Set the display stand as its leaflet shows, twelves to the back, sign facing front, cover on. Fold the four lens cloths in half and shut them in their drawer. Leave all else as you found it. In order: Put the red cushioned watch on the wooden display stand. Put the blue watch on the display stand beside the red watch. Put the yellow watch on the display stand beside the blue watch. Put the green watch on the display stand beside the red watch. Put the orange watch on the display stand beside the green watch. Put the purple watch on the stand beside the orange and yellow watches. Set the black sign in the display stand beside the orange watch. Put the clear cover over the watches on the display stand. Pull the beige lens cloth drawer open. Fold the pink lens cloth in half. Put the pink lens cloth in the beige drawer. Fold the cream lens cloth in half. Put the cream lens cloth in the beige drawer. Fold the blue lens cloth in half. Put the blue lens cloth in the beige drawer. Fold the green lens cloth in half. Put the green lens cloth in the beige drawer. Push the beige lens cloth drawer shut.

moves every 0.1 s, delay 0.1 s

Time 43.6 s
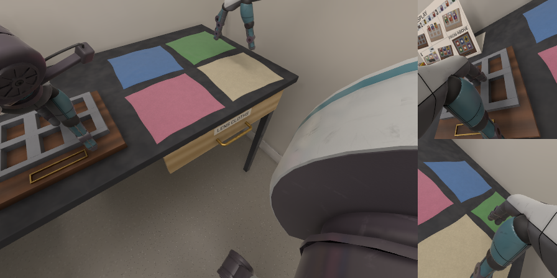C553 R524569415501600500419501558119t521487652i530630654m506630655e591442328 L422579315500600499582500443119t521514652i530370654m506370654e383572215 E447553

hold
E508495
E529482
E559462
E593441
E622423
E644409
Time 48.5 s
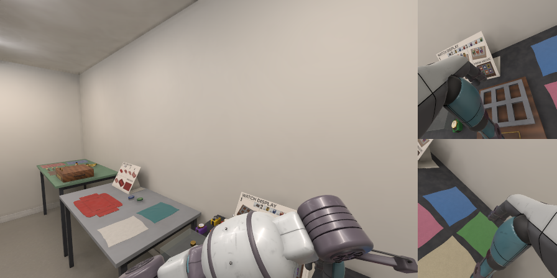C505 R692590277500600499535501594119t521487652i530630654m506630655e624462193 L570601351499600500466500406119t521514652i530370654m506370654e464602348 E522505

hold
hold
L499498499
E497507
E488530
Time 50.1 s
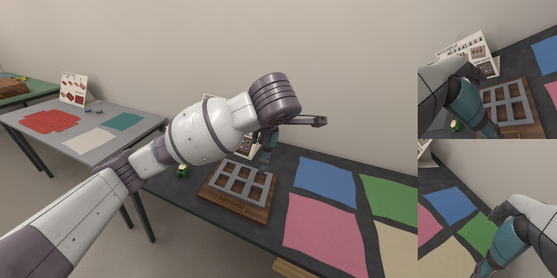C535 R678580315500600499515501599119t521487652i530630654m506630655e630451219 L543590361499600500486500401119t521514652i530370654m506370654e440592336 E510535

hold
B501501499
B502504498
B504508497
B507512496
B509515494
B511518493
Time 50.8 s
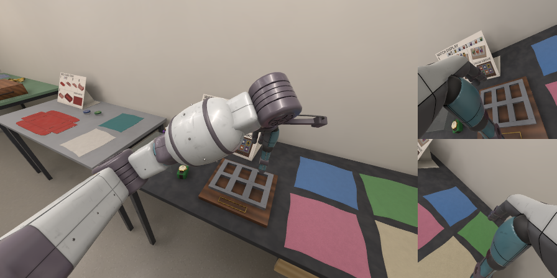C535 R678580315500600499515501599119t521487652i530630654m506630655e630452219 L543590362499600500487500401119t521514652i530370654m506370654e440592336 E510535

B512521492
B514523491
B515526489
B517529488
B519531487
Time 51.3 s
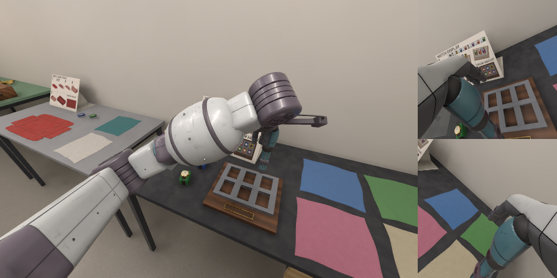C535 R678580315500600499515501599119t521487652i530630654m506630655e631451219 L543590362499600500487500401119t521514652i530370654m506370654e441592335 E510535

B520533487
B521535486
B522537485
B523538484
B523539484
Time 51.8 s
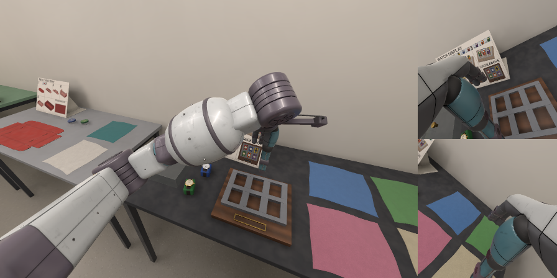C535 R678580315500600499515501599119t521487652i530630654m506630655e631451218 L543590361499600500487500401119t521514652i530370654m506370654e441592334 E510535

B524540484
B524541483
B525541483
B524541483
B524540484
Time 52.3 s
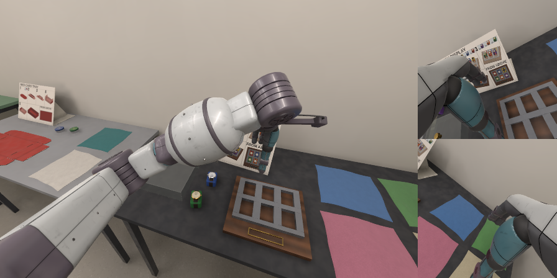C535 R678579315500600499515501599119t521487652i530630654m506630655e632451218 L543590361499600500487500401119t521514652i530370654m506370654e442592334 E510535

B524540484
B524539484
B523537485
B521536486
B520534486
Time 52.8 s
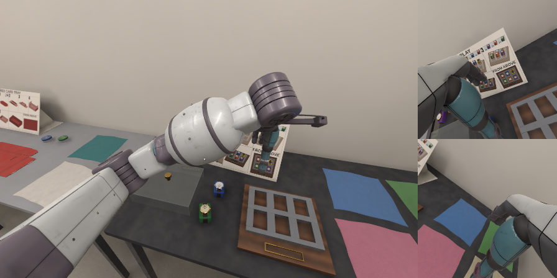C535 R679579315500600499515501599119t521487652i530630654m506630655e631451218 L543590361499600500487500401119t521514652i530370654m506370654e442592334 E510535

B519533486
B518530488
B517528489
B515525490
B513523491
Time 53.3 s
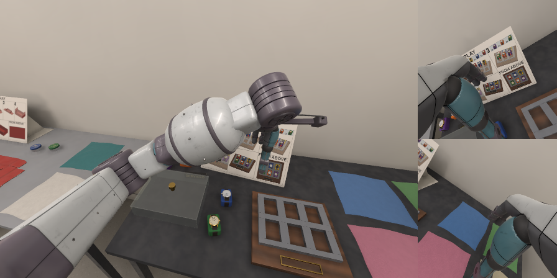C535 R679579315500600499515501599119t521487652i530630654m506630655e631451218 L543590361499600500487500401119t521514652i530370654m506370654e441592335 E510535

B511520492
B510516493
B508513494
B506510496
B504506498
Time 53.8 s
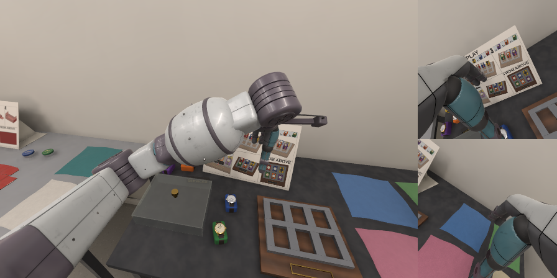C535 R679579315500600499515501599119t521487652i530630654m506630655e630451219 L543590361499600500486500401119t521514652i530370654m506370654e441592335 E510535

B502503499
hold
hold
hold
hold
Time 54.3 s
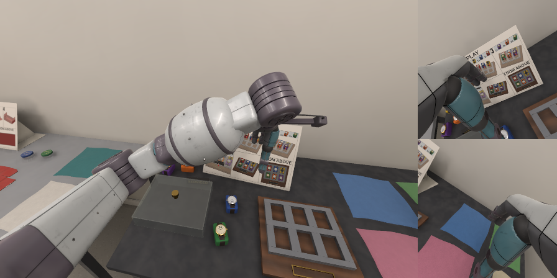C535 R678579315500600499515501599119t521487652i530630654m506630655e629451219 L543590361499600500486500401119t521514652i530370654m506370654e440592336 E510535

hold
L495500502e493496501
L489500504e482490502
L474501509e460477504
L461502513e441464503
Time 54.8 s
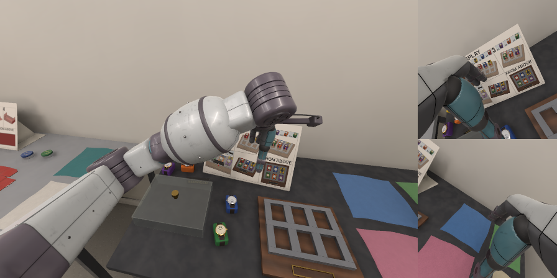C535 R678580315500600499515501599119t521487652i530630654m506630655e629452219 L540590362499600500486500401119t521514652i530370654m506370654e437590336 E510535

L452501516e430455499
L449500517e433462492
L449501517e441481485
L451502517e448495481
L452501517e451498479
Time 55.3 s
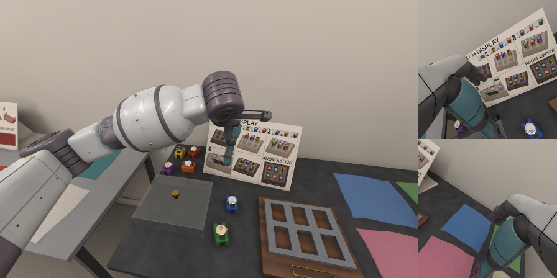C535 R679580315500600499515501599119t521487652i530630654m506630655e630452219 L516591370499600500487500401119t521514652i530370654m506370654e407574333 E510535

L451502517e453498477
L450502517e455498475
L450501517e457496474
L451502517500500500500e460495474
L451503517e464501473
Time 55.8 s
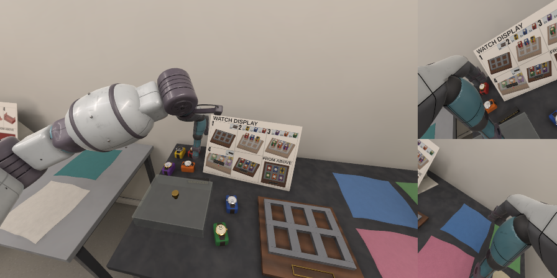C535 R679580315500600499515501599119t521487652i530630654m506630655e630452219 L490592378500600500486500401119t521514652i530370654m506370654e383572320 E510535

L452502518e467502473
L454504519t500499500i500501500m500502500
L461510525t500497501i500502501m500501500
L468516532t500488503i500508502m500506500
L475521538t500496501i500504501m500503500
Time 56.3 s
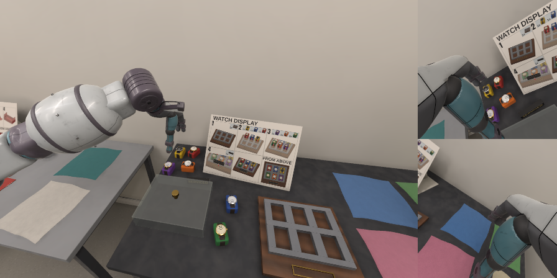C535 R678579315500600499515501599119t521487652i530630654m506630655e630452219 L467595388500600500486500401119t522511653i530372654m506371654e368572307 E510535

L477523541t500497500i500504500m500505500
L478525541t499500500i500501500m500501500
L477524540t500490502i500506501m500504500
L477524540t500498500i500501500e503504501
L478524540t500500499i500502499m500505500e505504503
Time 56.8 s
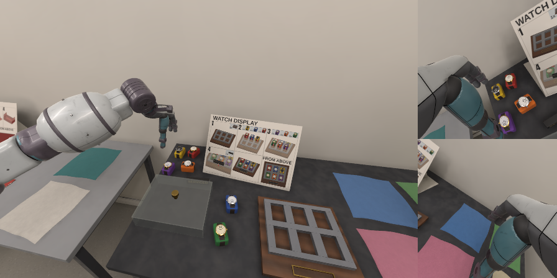C535 R678579315500600499515501599119t521487652i530630654m506630655e629451219 L453607408500600499486499401102t521501655i530381656m506377654e367575305 E510535

L478524541t500502498i500501499m500505500e507505505
L478525540t500499499i500503499m500505500
L478523540t500496500i500505500m500505500
L481521537t500495500i500505500m500505500
L486515527t500495500i500504500m500504500
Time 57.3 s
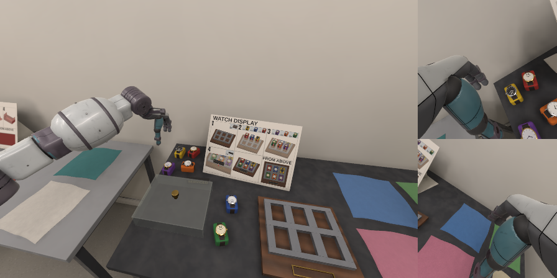C535 R678580315500600499515501599119t521487652i530630654m506630655e629451219 L440619428500600499486499401095t521500653i530385654m506385654e371578309 E510535

L492509515i500503500m500501500
L498503506t500489501i500509501m500504500
Lt500499500i500502500m500501500
L501499500501500500500i500498500
L500500500
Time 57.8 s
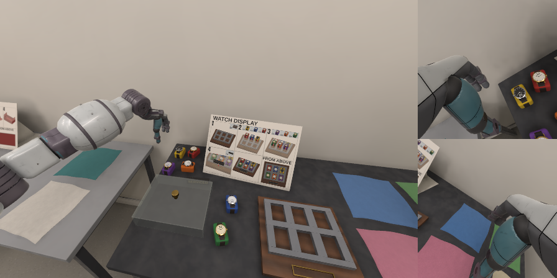C535 R678579315500600499515501599119t521487652i530630654m506630655e629451219 L437622434500600500486500401082t521492654i530392655m506389654e374580311 E510535

hold
L503501501500501500500
L510503502500503500500
L523508504500506500500
L535513506500509500500
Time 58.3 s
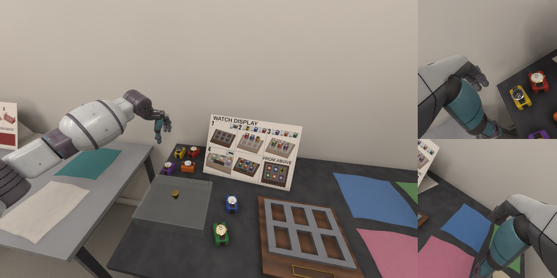C535 R678579315500600499515501599119t521487652i530630654m506630655e630451219 L440623435500600500483500401086t521495653i530388655m506389654e375580311 E510535

L543516507500511500500e523507515
L544517507500512500500
L544516507500512500500
L544517507501512500500
L543517507501512500500
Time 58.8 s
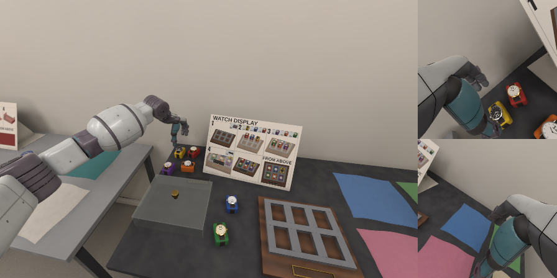C535 R678579315500600499515501599119t521487652i530630654m506630655e629451219 L461631439500600499464499407086t521495653i530388655m506389654e387584319 E510535

L540519506500511500500
L529521505500508499500
L517522503501505499500e513507503
L506518501
L501509500
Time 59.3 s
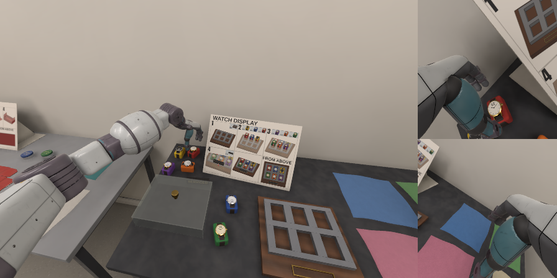C535 R678580315500600499515501599119t521487652i530630654m506630655e629451219 L476642442500600500450500413086t521495653i530388655m506389654e400589325 E510535

L499504499500500500500
hold
hold
hold
L500502500
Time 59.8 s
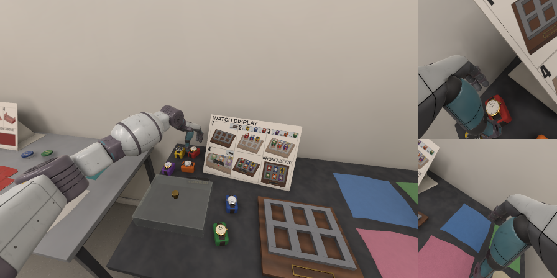C535 R678580315500600499515501599119t521487652i530630654m506630655e630452219 L477644442500600500450500414086t521495653i530388655m506389654e401590325 E510535

L500505500t500499500i500501500m500501500
L500512500t500497500
L501518500t500493500i500504500m500502500
L501522500t500499500i500502500
L501521500500499500500
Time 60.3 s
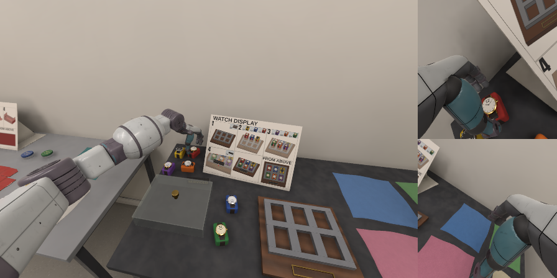C535 R678580315500600499515501599119t521487652i530630654m506630655e630452219 L477649442500600500450500413080t521491653i530391655m506390654e402592325 E510535

L500515500
L499508500
L499503500
hold
hold
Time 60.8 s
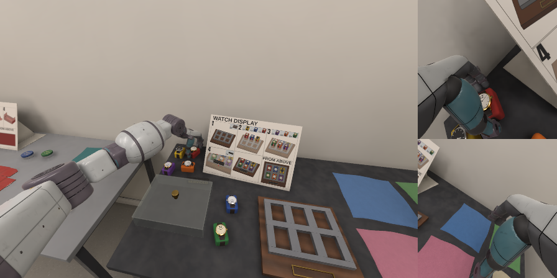C535 R678580315500600499515501599119t521487652i530630654m506630655e630452219 L477655442500600500451500413082t521493653i530391655m506390654e403595324 E510535

Lt500499500i500501500m500502500
Lt500496500i500504500m500505500
Lm500505500
Lt500496500i500504500m500505500
Lt500496500i500504500m500505500
Lt500501500i500504500m500505500
Li500505500m500505500
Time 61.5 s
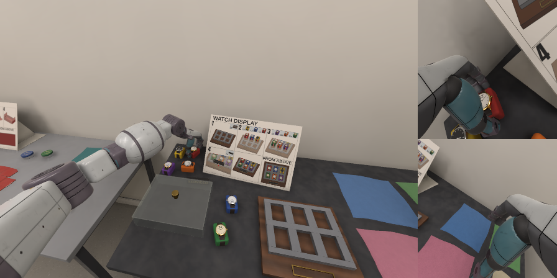C535 R678580315500600499515501599119t521487652i530630654m506630655e630452219 L477655442500600500451500413071t521489653i530397655m506397654e403595324 E510535

Li500505500m499500500
Li500505500m500499500
Lt500499500i501500500m500501500
Lt500494500i500502500m500503500
Lt501490500i500505500m500504500
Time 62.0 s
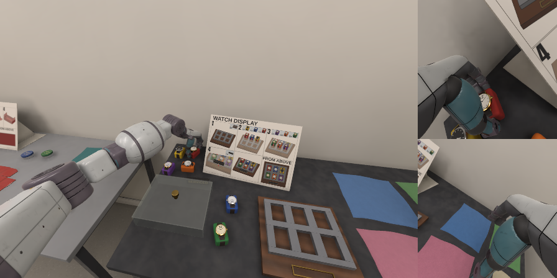C535 R678580315500600499515501599119t521487652i530630654m506630655e630452219 L477655442500600500451500413069t521491653i530401655m506400655e403595324 E510535

Lt501487499i500508499m500504499
hold
L500497500t500487499i500509499m500506499
L500492500
L500481500
L500472500
L500466499e493484504
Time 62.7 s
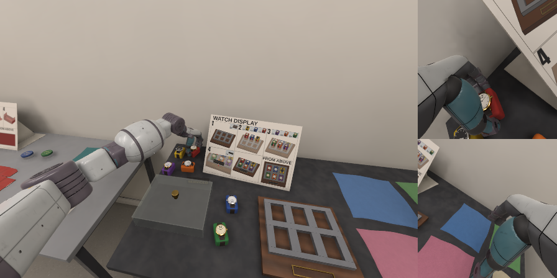C535 R678580315500600499515501599119t521487652i530630654m506630655e630452219 L477651442500600500451500413065t521488653i530403655m506402654e402593324 E510535

L500467496
L499473485500499500500
L498479472500498500500
L496484460499497500500
L495486453499497500500
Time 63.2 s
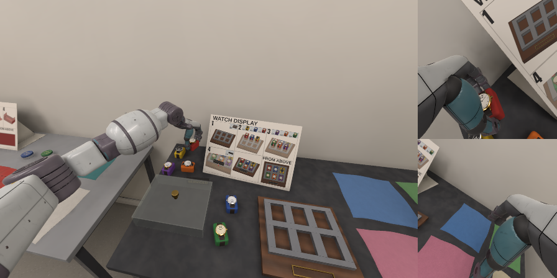C535 R678580315500600499515501599119t521487652i530630654m506630655e629452219 L477637436500600501452501412065t521488653i530403655m506402654e395588323 E510535

L495488449499496500500e465496479
L495489448499496500500
L496488449499496500500
L497489450499496500500
L499490452499496500500
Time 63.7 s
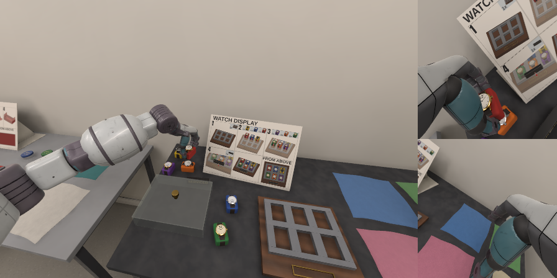C535 R678579315500600499515501599119t521487652i530630654m506630655e630452219 L475630411500600501458501409065t521488653i530403655m506402654e378587311 E510535

L504492454498496500500e484496487
L518495460498496500500e498500498
L533498468499496500500e513507509
L543503472499496500500e524513515
L546502474499496500500e529514518
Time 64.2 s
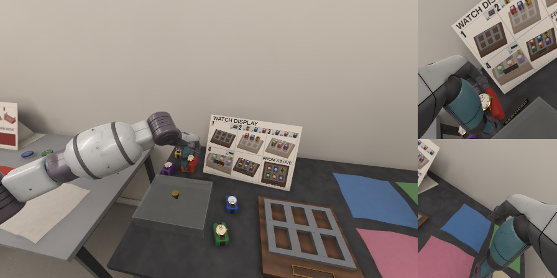C535 R679579315500600499515501599119t521487652i530630654m506630655e630452219 L482626390500600501466501406065t521488653i530403655m506402654e374587307 E510535

L546500474499496500500e533514518
L545502473499496500500e535515518
L544500474500496500500e537513518
L544502474500496501500e540514517
L545501474500496501500e543514517
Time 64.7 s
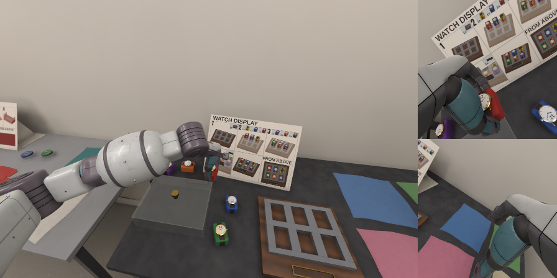C535 R678579315500600499515501599119t521487652i530630654m506630655e629451219 L506627377501600500473500404065t521488653i530403655m506402654e390595316 E510535

L545501474500495500500e544513516
L545502474500495500500e546513514
L545501474500496500500e548511512
L545501474500496500500e549510511
L545503474500496500500e550511509
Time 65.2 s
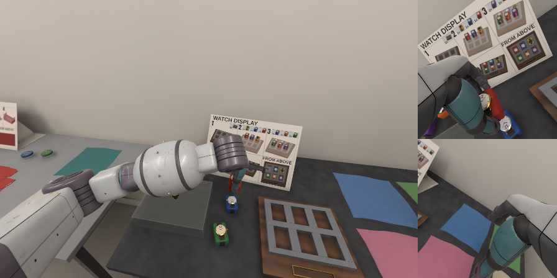C535 R678579315500600499515501599119t521487652i530630654m506630655e629451219 L530628364500600500481500402065t521488653i530403655m506402654e413602325 E510535

L545504477500497500500e551510507
L546506480500498501500e551508504
L547510483e550508502
L548512485500500500500e547507500
L544514487e541507498
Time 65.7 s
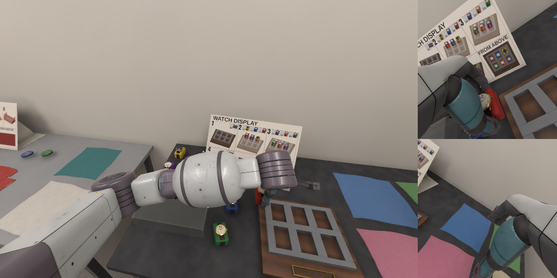C535 R678579315500600499515501599119t521487652i530630654m506630655e629451219 L554631354500600500486500401065t521488653i530403655m506402654e439607329 E510535

L537515490e534507496
L522520494e519509494
L509523497e505510494
L501517500e497507496
L499510500
